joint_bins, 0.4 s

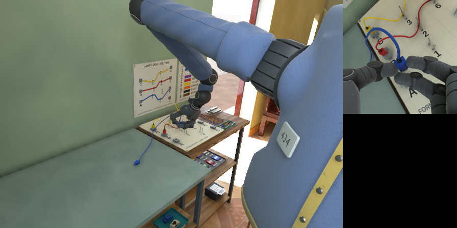R joints 114 46 112 121 62 -37 -76, 227 -893 106, 35 -46 -82, -93 -7 -36, 2, tips 0 -14 159, 15 19 160, -15 1 157. Torso joints 743. Base. Camera 399 286 684, -10 -91 -40, -100 9 5

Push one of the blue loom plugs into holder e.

126 158 126 104 134 104 104 0 128 128 128 128 128 128 128 128 128 127 128 128 128
